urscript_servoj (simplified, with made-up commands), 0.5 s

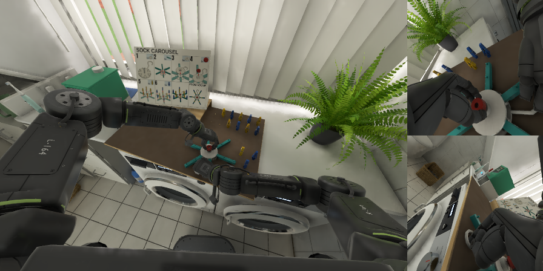R joints 45 35 -86 123 6 -52 36, 400 31 24, 35 9 -93, 47 85 26, 0, tips 18 37 68, 14 40 105, 5 37 62, -9 34 56, -19 33 50. L joints 92 24 -118 90 111 -29 -29, 503 -9 62, 0 1 -100, -16 99 1, 19, tips 14 -23 105, 19 -53 105, 5 -55 106, -8 -35 47, -18 -34 43. Torso joints 804. Base. Head 2 49. Camera 132 4 581, 65 3 -76, 4 -100 0
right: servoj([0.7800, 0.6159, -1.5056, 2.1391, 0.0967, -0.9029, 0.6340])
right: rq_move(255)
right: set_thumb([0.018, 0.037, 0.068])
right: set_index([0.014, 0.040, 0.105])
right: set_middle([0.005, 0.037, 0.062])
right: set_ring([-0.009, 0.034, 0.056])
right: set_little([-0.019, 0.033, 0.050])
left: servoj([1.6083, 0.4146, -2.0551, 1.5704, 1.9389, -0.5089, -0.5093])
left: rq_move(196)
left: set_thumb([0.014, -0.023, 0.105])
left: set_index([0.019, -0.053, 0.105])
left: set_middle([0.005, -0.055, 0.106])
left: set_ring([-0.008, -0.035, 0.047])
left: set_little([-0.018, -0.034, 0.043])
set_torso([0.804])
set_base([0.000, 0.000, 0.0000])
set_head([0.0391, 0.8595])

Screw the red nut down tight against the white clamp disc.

right: servoj([0.7823, 0.6162, -1.5050, 2.1428, 0.0997, -0.9067, 0.6335])
right: set_thumb([0.017, 0.037, 0.067])
right: set_little([-0.018, 0.033, 0.051])
left: servoj([1.4090, 0.2356, -1.7561, 1.0984, 2.1944, -1.2551, -1.5959])
left: rq_move(244)
left: set_thumb([0.011, -0.044, 0.098])
left: set_index([0.018, -0.044, 0.102])
left: set_middle([0.004, -0.044, 0.102])
left: set_ring([-0.008, -0.036, 0.047])
left: set_little([-0.018, -0.035, 0.043])
set_torso([0.803])
set_base([0.000, 0.000, 0.0002])
